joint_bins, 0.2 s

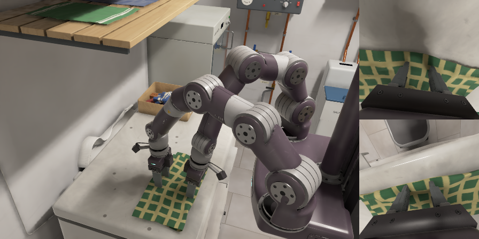R joints -40 26 39 99 -24 13 68, 346 22 16, 12 -2 -99, 9 100 -1, 51. L joints -23 48 20 76 2 39 -164, 471 11 15, -7 1 -100, -9 -100 0, 51. Torso joints 735. Base. Camera 162 770 812, 26 -80 -54, -95 -32 2

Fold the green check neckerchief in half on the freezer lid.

129 130 129 126 127 127 128 138 128 129 128 128 128 127 128 138 128 128 128 128
